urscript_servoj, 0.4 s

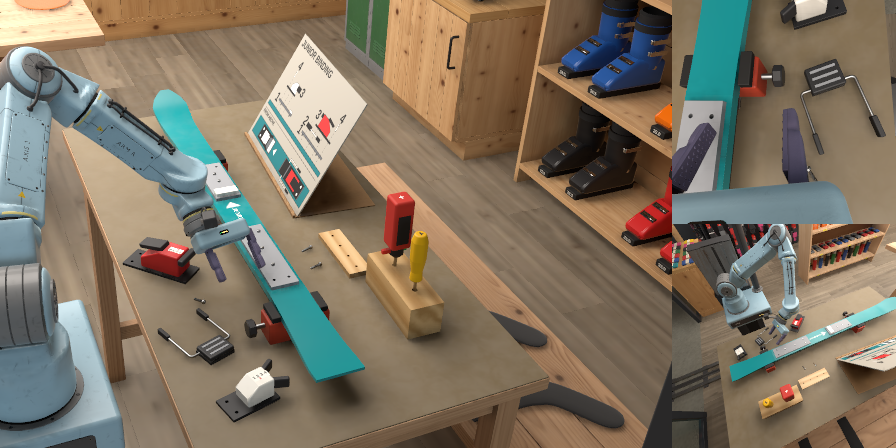R joints 100 -58 123 119 -13 49 -82, 427 137 106, 15 -75 -64, -98 -19 0, 72. Torso joints 568. Base. Camera 38 -1106 1069, 37 75 -55, 91 -41 5
servoj([1.7457, -1.0182, 2.1464, 2.0789, -0.2310, 0.8530, -1.4283])
rq_move(0)
set_torso([0.568])
set_base([0.000, 0.000, 0.0000])

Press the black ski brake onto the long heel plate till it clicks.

servoj([1.6755, -0.9947, 2.1075, 2.4293, -0.1709, 0.4001, -1.3259])
